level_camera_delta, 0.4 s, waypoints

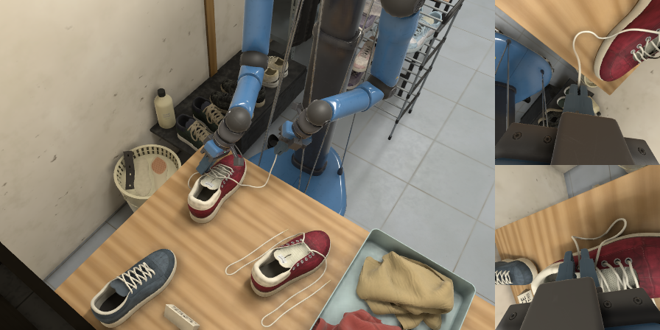R -123 1129 807, -51 84 -19, 53 48 70, 12. L 124 1119 878, -46 88 7, -89 -46 2, 2. Base. Camera 2039, 1 81 59, 100 -2 0

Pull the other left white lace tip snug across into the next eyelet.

R510476528510486494500 L500500500500500500498 B500500500
